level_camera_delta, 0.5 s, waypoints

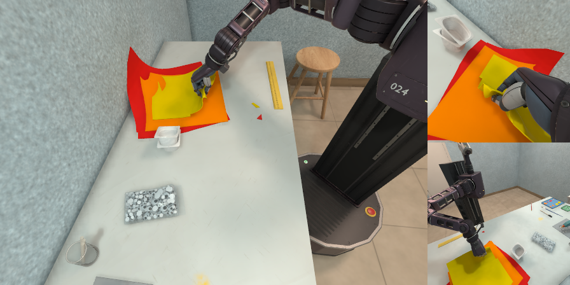R -71 503 594, 4 99 -13, -100 5 6, 0, tips 14 35 102, 14 42 103, 6 38 53, -8 36 47, -18 35 43. Camera 564, -5 80 60, 100 6 0

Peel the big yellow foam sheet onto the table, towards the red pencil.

R496486504500500498500t505534476i508468475m500499500r500499500l500499501
